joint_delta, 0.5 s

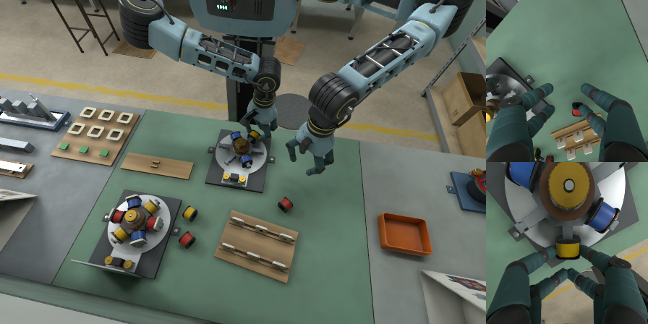R joints 89 -7 -109 87 91 -73 -145, 344 108 43, -2 -3 -100, -51 -86 4, 27, tips 19 -20 130, 19 23 131, -19 6 127, -19 -5 126. L joints 103 54 -113 102 95 -77 -82, 478 249 116, 0 0 -100, 62 78 0, 38, tips 19 27 131, 19 -27 131, -19 -27 131, -19 27 131. Torso joints 688. Base. Camera 839 146 647, -52 -9 -85, -19 98 0

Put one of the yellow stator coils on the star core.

R499517501489501498471485t500523491i499463481m500480488r500519488 L500500500499500500500501t500500500i500500500m500500500r500500500 B500500500
